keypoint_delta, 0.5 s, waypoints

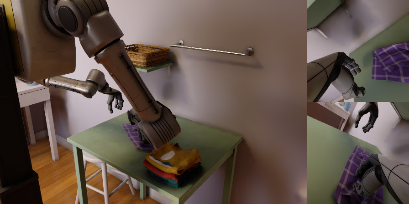R -48 646 1131, -1 100 3, -25 -3 97, 19, tips 17 38 132, 24 69 134, 6 76 134, -11 72 132. L -207 559 1321, 2 100 3, -57 3 -82, 44, tips 14 -21 134, 24 -81 136, 6 -81 135, -11 -81 131. Base. Camera 662, 0 36 93, 100 0 0

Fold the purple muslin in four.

R500475505502500490498500510t498490503i501505502m500499501r500503500 L499499500504501503500501495t500499500i500500500m500499500r500500500 B500501500
